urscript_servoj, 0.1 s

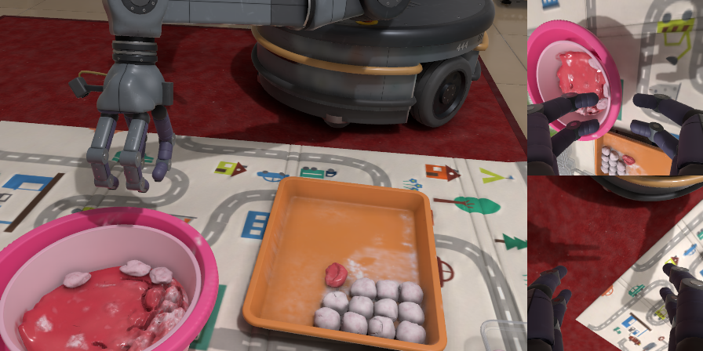R joints 26 38 -43 131 51 -115 -26, 477 -123 280, 0 0 -100, 0 100 0, 151, tips 22 -87 176, 22 87 176, -22 87 176, -22 -87 176. L joints 35 8 -20 66 0 -87 59, 786 300 163, 24 24 -94, -66 -67 -34, 47, tips 22 34 156, 22 -33 156, -22 -33 156, -22 33 156. Torso joints 23. Camera 995 891 593, -49 -66 -56, -80 59 1
servoj([0.4577, 0.6650, -0.7576, 2.2933, 0.8892, -2.0073, -0.4581]) # right
rq_move(0) # right
set_thumb([0.022, -0.087, 0.176]) # right
set_index([0.022, 0.087, 0.176]) # right
set_middle([-0.022, 0.087, 0.176]) # right
set_ring([-0.022, -0.087, 0.176]) # right
servoj([0.6148, 0.1368, -0.3467, 1.1521, 0.0086, -1.5250, 1.0310]) # left
rq_move(176) # left
set_thumb([0.022, 0.034, 0.156]) # left
set_index([0.022, -0.033, 0.156]) # left
set_middle([-0.022, -0.033, 0.156]) # left
set_ring([-0.022, 0.033, 0.156]) # left
set_torso([0.023])

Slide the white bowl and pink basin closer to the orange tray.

servoj([0.4643, 0.6650, -0.7553, 2.2954, 0.9005, -2.0127, -0.4545]) # right
servoj([0.6145, 0.1373, -0.3482, 1.1498, 0.0093, -1.5225, 1.0324]) # left
rq_move(175) # left
set_torso([0.019])
